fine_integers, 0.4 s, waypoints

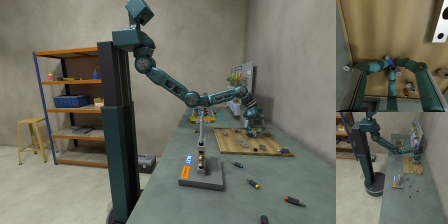R 681 -11 25, 0 0 -100, -93 37 0, 18, tips 0 -17 152, 16 9 152, -15 9 152. Base. Camera 410 -928 342, -21 96 -20, 98 21 -3
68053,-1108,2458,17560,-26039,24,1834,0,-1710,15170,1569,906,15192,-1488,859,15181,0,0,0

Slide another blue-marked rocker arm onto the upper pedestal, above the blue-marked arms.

67530,-1300,2494,19800,-24380,18,334,0,-1606,15122,1248,752,15072,-1230,691,15079,-15,0,-1
